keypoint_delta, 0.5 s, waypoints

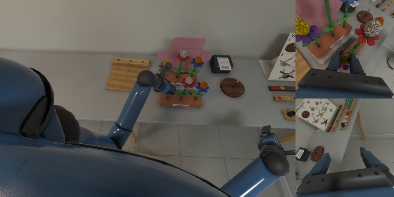R 562 642 157, 65 57 49, 39 30 -87, 94. L 122 625 431, 57 73 37, 54 0 -84, 33. Base. Camera 1604, 0 87 49, 100 0 0

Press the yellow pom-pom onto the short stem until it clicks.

R500499499499500501499501501 L500506499482499528517500473 B500501500
